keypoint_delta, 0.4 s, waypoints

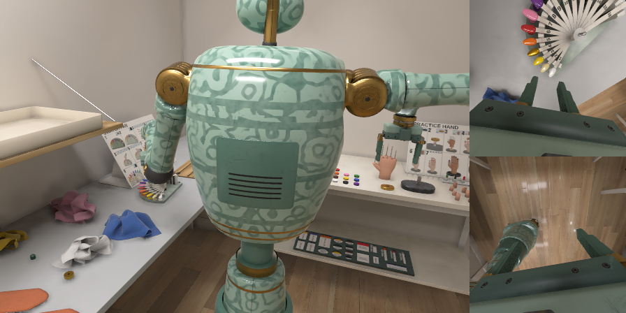R 568 362 1073, 0 100 0, 98 0 -17, 110. L -317 545 1274, 0 100 2, 96 0 27, 39. Base. Camera 654, 1 32 95, 100 -2 0

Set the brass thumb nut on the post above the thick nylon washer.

R500500500 L470504357500500496500499497 B500500500
